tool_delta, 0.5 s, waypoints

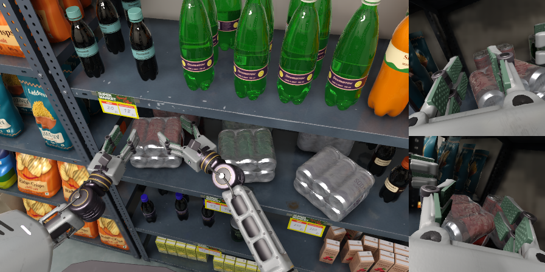R -138 733 692, -68 -5 73, 73 -6 68, 77. L -283 730 676, 32 -10 94, 95 3 -32, 46. Camera 1658, -5 74 67, 100 6 0

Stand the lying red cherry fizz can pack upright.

R498503503499500500500 L498500502502499500500
